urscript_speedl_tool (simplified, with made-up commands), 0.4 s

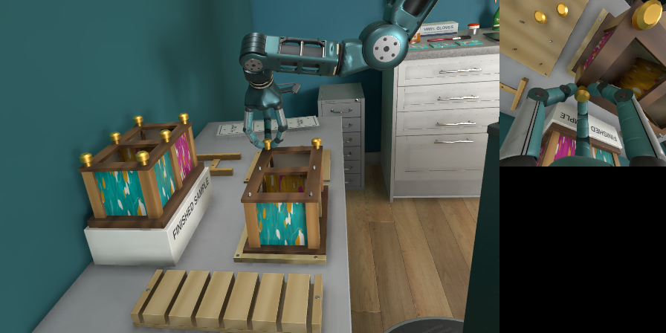R 4 368 979, 0 100 -1, -11 -1 -99, 20, tips 0 -19 152, 15 9 151, -16 9 152. Base. Camera 525, -4 40 91, 99 11 0

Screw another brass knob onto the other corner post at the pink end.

speedl(in_tool([-0.001, 0.001, 0.000, 0.01, -0.01, -0.46]), a=5)
rq_move(210)
set_thumb([0.000, -0.026, 0.007])
set_index([0.025, 0.015, 0.011])
set_middle([-0.028, 0.015, 0.011])
set_base([0.000, 0.000, 0.000])
